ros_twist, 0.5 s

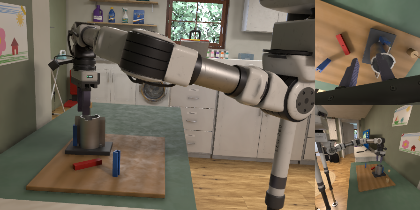R 726 -276 159, 1 0 -100, 35 -94 0, 38. Base. Camera 671 621 372, -19 -96 -21, -98 18 5

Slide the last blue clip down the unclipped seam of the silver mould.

twist: {linear: {x: -0.066, y: 0.110, z: -0.024}, angular: {x: -0.02, y: 0.00, z: 1.87}}
gripper: {position: 0.038}
cmd_vel: {linear: {x: 0.000, y: 0.000}, angular: {z: 0.000}}
